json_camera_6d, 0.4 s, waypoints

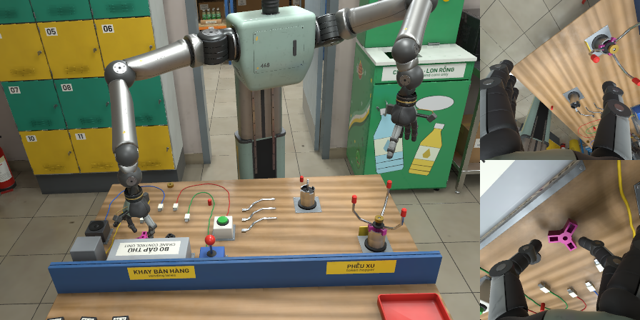R -341 250 1469, 5 86 51, -87 -22 45, 55, tips 0 -37 145, 23 102 129, 0 36 146, -23 100 131. L 526 -52 1391, 6 86 51, -63 43 -65, 126, tips 0 76 145, 23 -74 147, 0 -74 147, -23 -74 147. Base. Camera 996, -5 -86 -51
{"right": {"position": [-0.341, 0.250, 1.469], "rotation": [-0.499, 0.468, -0.730, -0.865, -0.220, 0.450], "gripper": 0.055, "thumb": [0.000, -0.037, 0.145], "index": [0.023, 0.102, 0.129], "middle": [0.000, 0.036, 0.146], "ring": [-0.023, 0.100, 0.131]}, "left": {"position": [0.526, -0.052, 1.391], "rotation": [0.777, 0.285, -0.561, -0.627, 0.430, -0.649], "gripper": 0.126, "thumb": [0.000, 0.076, 0.145], "index": [0.023, -0.074, 0.147], "middle": [0.000, -0.074, 0.147], "ring": [-0.023, -0.074, 0.147]}, "base": [0.000, 0.000, 0.000]}

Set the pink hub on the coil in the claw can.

{"right": {"position": [-0.341, 0.254, 1.471], "rotation": [-0.500, 0.465, -0.731, -0.865, -0.219, 0.452], "gripper": 0.055, "thumb": [0.000, -0.037, 0.145], "index": [0.023, 0.102, 0.129], "middle": [0.000, 0.036, 0.146], "ring": [-0.023, 0.103, 0.129]}, "left": {"position": [0.526, -0.052, 1.391], "rotation": [0.777, 0.286, -0.561, -0.627, 0.429, -0.650], "gripper": 0.126, "thumb": [0.000, 0.076, 0.145], "index": [0.023, -0.074, 0.147], "middle": [0.000, -0.074, 0.147], "ring": [-0.023, -0.074, 0.147]}, "base": [0.000, 0.000, 0.000]}
